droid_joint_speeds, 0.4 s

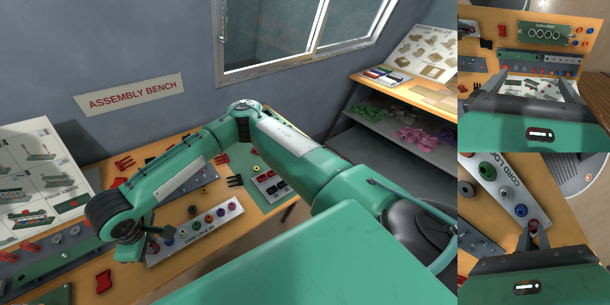R joints 80 2 -96 114 79 -89 46, 337 106 46, 0 0 -100, -92 38 0, 18. L joints 101 82 -74 127 -71 111 -132, 386 401 286, -1 0 -100, 0 100 0, 110. Torso joints 560. Base. Camera 126 -31 570, 61 -29 -74, -42 -91 0

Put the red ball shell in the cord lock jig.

[0.00, 0.00, -0.07, -0.01, -0.03, 0.06, 0.00, 0.86, 0.00, 0.00, 0.00, 0.00, 0.00, 0.00, 0.00, 0.00, 0.000, 0.000, 0.000, 0.000]
